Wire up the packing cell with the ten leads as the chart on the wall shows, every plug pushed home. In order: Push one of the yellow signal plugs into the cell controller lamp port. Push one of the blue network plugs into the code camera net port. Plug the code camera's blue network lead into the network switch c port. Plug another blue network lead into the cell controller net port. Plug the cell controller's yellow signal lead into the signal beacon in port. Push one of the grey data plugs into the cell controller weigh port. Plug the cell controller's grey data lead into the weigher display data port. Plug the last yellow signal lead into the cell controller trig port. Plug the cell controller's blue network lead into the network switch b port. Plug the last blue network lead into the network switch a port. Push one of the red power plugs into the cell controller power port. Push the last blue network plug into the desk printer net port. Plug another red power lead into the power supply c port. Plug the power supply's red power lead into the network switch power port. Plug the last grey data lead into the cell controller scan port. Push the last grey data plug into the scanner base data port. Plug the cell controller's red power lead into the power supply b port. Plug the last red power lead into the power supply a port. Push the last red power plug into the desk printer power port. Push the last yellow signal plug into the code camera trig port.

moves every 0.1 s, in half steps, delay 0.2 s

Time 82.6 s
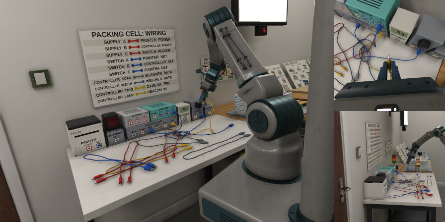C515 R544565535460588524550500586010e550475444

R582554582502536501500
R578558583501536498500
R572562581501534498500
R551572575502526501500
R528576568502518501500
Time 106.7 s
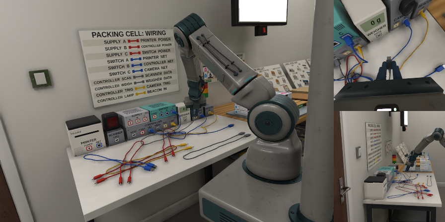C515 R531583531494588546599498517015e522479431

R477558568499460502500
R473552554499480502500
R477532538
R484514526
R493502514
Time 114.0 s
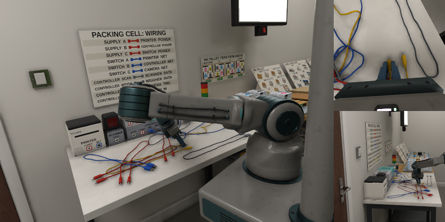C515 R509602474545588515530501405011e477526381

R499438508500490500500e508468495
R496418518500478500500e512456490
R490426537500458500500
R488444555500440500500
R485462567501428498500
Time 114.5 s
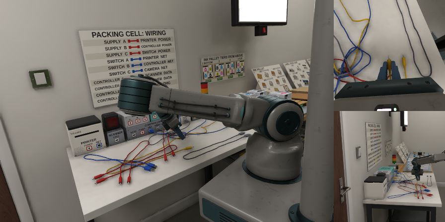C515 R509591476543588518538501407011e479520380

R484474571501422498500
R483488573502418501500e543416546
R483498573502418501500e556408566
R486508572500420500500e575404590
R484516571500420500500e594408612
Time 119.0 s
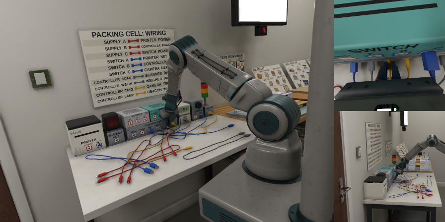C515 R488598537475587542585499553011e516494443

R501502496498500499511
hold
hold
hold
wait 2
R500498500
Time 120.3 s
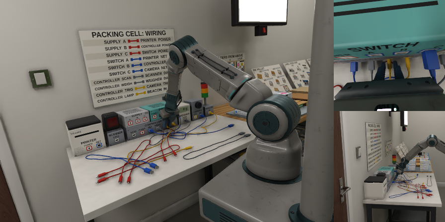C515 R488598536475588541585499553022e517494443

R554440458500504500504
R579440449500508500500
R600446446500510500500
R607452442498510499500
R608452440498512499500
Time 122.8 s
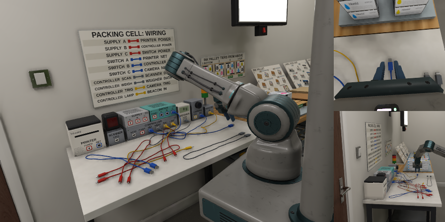C515 R584594526540588526554500416026e511507447

R500500500
hold
R499504497
R498512495
R496524494499500502500e495512502
R494536493
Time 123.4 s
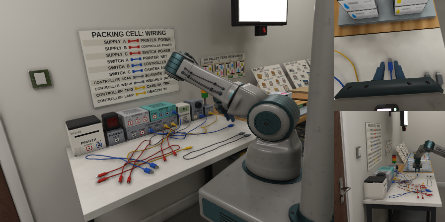C515 R583595526540588526554500416026e511507447

R496536494
R499526497
R500514500
hold
hold
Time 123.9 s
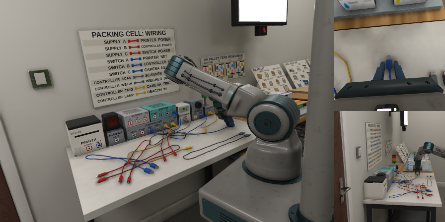C515 R583602525540588526554500416026e510511449

R500504500500500500474
hold
hold
R497504503
hold
hold
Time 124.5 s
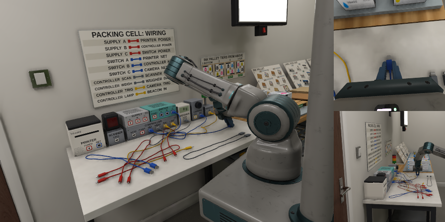C515 R583602525540588525554500416015e510511449

hold
R497488501
R497470501
R494438500500496500500
R483412500500490500500
R460404498500478500500e494438448
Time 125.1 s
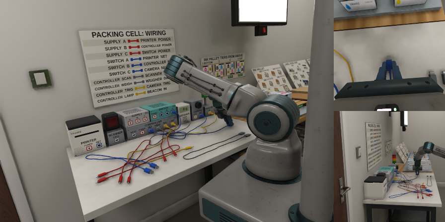C515 R582600525540588526554500416015e510509448

R439410498500464500500e493432438
R416426501500452500500
R404444500500446500500
R395460501500442500500
R391468500500440500500
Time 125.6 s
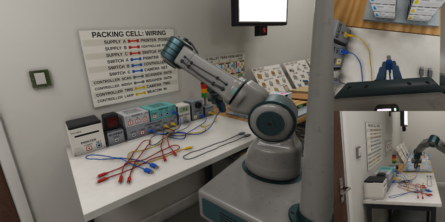C515 R569577525532588535574500432015e510492434

R389478499500438500500
R389486499500438500500
R389496501500438500500
R389504501500438500500e535476498
R389512501499438502500e530486511
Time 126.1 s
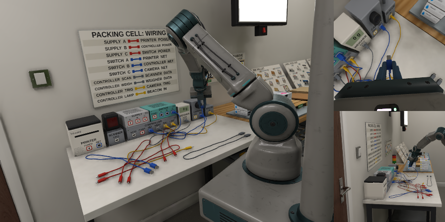C515 R540569524509588547598499482015e517477421

R389520501499438502500
R395528507500442500500
R401532518502450501500
R422532532499468502500
R448528542499484502500
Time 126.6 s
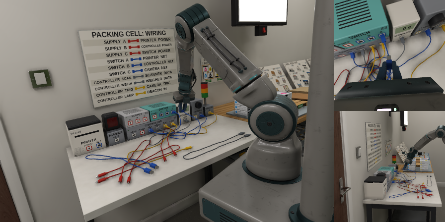C515 R511573525483588544593499538015e524474425

R469518537
R483506523
R494500511
hold
R501500503500500500500
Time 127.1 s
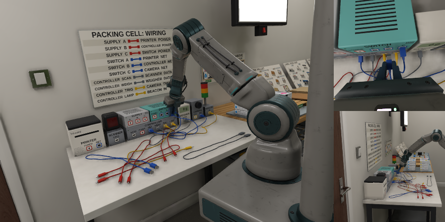C515 R497579533476588541585499552015e521482434

hold
hold
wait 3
R495500507
R492500516
R490500520
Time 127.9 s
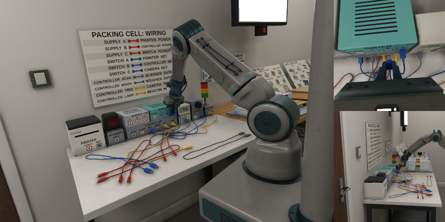C515 R497579534476588541585499552015e521483435

R489500517
R489498517
R493500514
R494498511
hold
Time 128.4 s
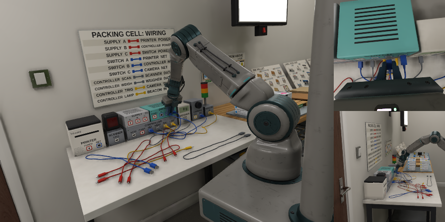C515 R494579538476588540585499552015e519486437

hold
R495500509
R493500512504500501500e494508504
R492502516e494510504
R491502518e497510507
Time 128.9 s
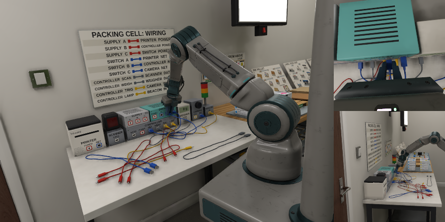C515 R493579539476589540585499552015e518488438

R493502514504500501500e500506506
Re499504504
hold
hold
R499502504502500501500
R501500498500500500500
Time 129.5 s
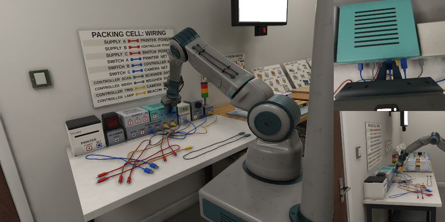C515 R493579540476588540585499553015e518489438

R503500497
hold
hold
R501500498500500500511
hold
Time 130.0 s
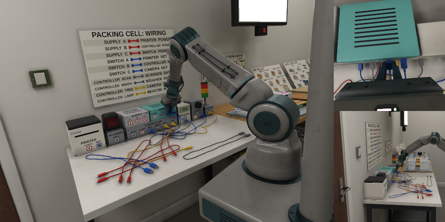C515 R493579540476588541585499553015e518488438

hold
hold
hold
hold
R505486493
R508472484500502500500
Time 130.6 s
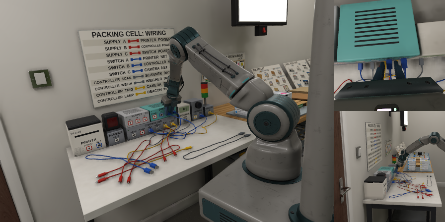C515 R493579540476588541585499553026e518488438

R508460467500510500500
R504460450500522500500
R493474427500540500500
R481492409498558499500e424498390
R474504398498566499500e401526375
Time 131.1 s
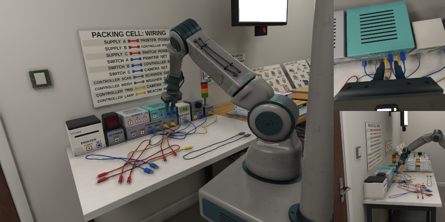C515 R495572533479588543589499546026e518482430

R473506396501570498500e400548368
R477506397501572498500e407566373
R477508397500574500500e417580381
R477512397500574500500e431586393
R477512395501572498500e445588407
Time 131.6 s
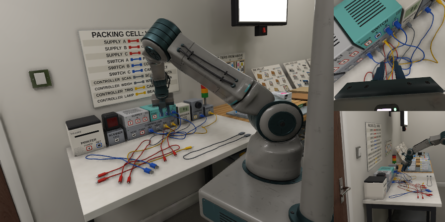C515 R489571507505588547599500489026e496488398

R477514395499572497500e459582422
R475518397498572499500e469572439
R477520397498572499500e478564451
R477522395499572497500
R477524395499572497500
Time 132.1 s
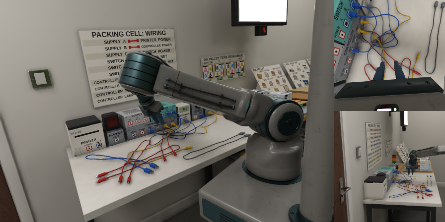C515 R483575479532588534571501430026e483509374

R475526397500572500500
R475528397500572500500
R477530395498570499500e496530477
R477532397497570501500e497530475
R477532397497570501500e499524474
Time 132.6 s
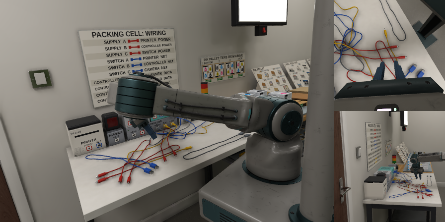C515 R477581451547588508513502401026e480520365

R478536404498566499500e504504478
R480538418498558499500e508488484
R487536444497540501500
R494532470497520501500
R497520490
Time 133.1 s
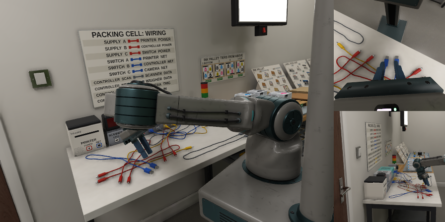C515 R471590426542588480455502411026e481523358

R499508497500502500500
hold
hold
R500518500500502500500
R498536499499506502500
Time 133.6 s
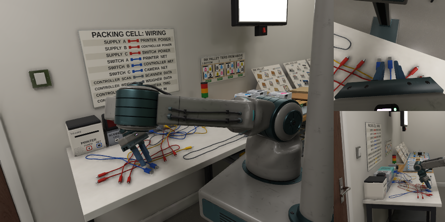C515 R470594422540588476446501416026e481525357

R498542499
R500534500
R500520500
R500508500500500500500
hold
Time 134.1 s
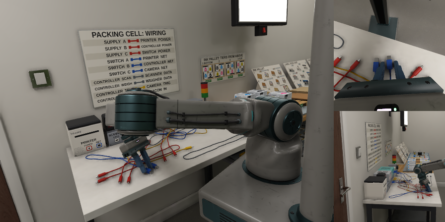C515 R470602422539589474444500417026e480528358

hold
R500504500500500500474
hold
hold
hold
hold
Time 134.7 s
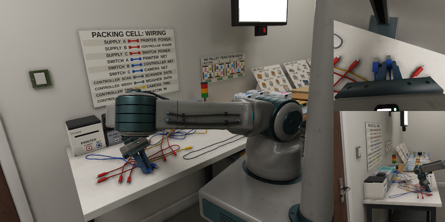C515 R470602422539589474444500417015e480528358

hold
R500488500
R500468500500498500500e504486495
R502434505500494500500e508470496
R505408515500488500500e510456502
R509398533500474500500e511448511
R514402552499460497500e510450519
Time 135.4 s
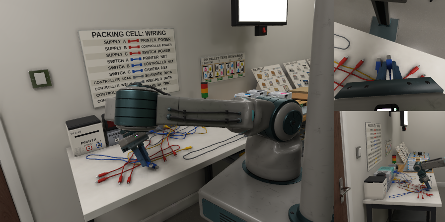C515 R470593422539589476447500416015e481525358

R519422569499446497500e508460524
R520440582499434497500e507468522
R523456588501428496500
R524466590501426496500
R525474593501426498500
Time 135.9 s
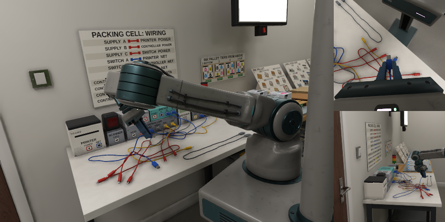C515 R475571439548588495490500400015e483513362

R525478593503426499500
R525484593503426499500e515466506
R523490592503424499500
R522496594503424499500
R523500592503424499500
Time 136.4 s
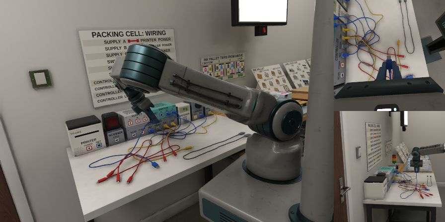C515 R481565464541587528556500417015e487504366

R525506593504424500500
R525512593504424500500
R525518593502426501500
R524522590502426501500
R520522582501432503500e584434617
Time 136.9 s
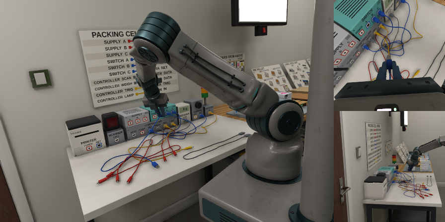C515 R487566489515585550596499473015e496487377

R518522573503440503500e582452612
R513524567501446503500e581466614
R511524568501450503500e579482615
R507526571501452503500e574498611
R497528570501462503500
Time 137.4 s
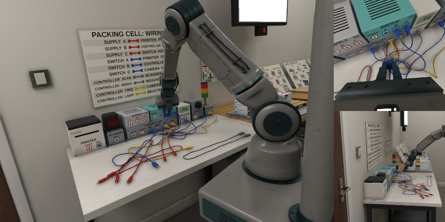C515 R492573510485585551595499530015e516472408

R485528567501476503500
R478520552
R479510533499496502500
R488502515
hold
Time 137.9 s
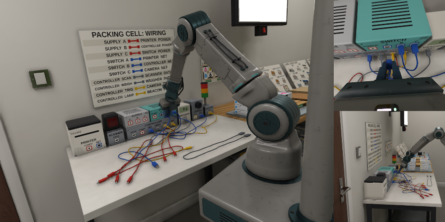C515 R489579527473584547585499552015e525477431

hold
R500500500
hold
hold
R495502509
R489502517
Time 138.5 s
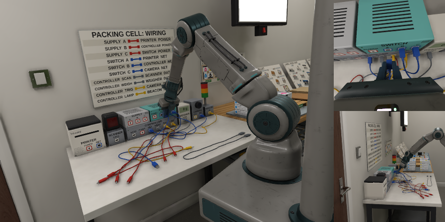C515 R488579528472584546585500552015e525478432

R486502520
R487500518
R490500515
R493498514
R496500511
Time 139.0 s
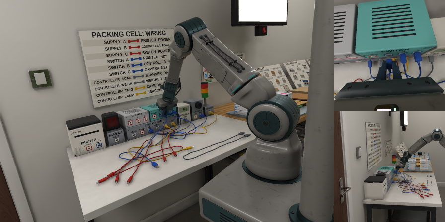C515 R486579532472584546585500552015e522481434

hold
hold
R496500509
R493502512502502501500
R492502516504502501500
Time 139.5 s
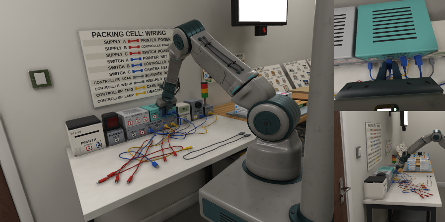C515 R485579533472584546585500553015e521483435

R491502518
R492502516
hold
hold
R498502506502500501500
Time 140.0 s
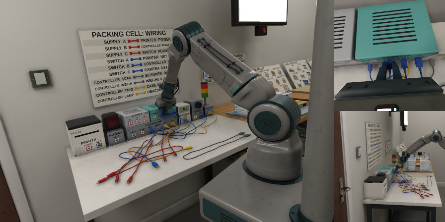C515 R484579535472584546585499552015e520484436

R503500499
R503500497500500500500
hold
hold
R503500499500502500511
hold
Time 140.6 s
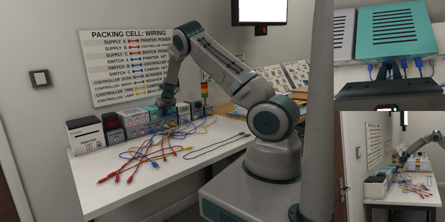C515 R484579535472584547585499552015e521483435

R501500498
hold
hold
hold
R503486493
R507472481500498500500
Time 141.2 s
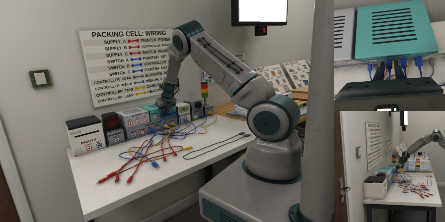C515 R484579534472584547586499552026e521483435

R508462462500490500500
R504462444498480499496
R491474422498464499500
R480492405499448497500e555458480
R473502396499440497500
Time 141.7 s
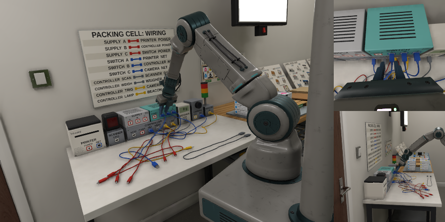C515 R485572527469584544582499558022e526476430

R469506390498438499500
R469506388498436499500
R469508390499436497500
R467512389497436497500
R467512389497436497500
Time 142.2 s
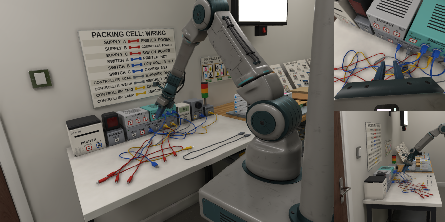C515 R479572499453585523541498591022e540467426

R471514389499436497500
R471516389498436499500e490500492
R469518390498438499500
R469520390501438498500
R471522391501438498500
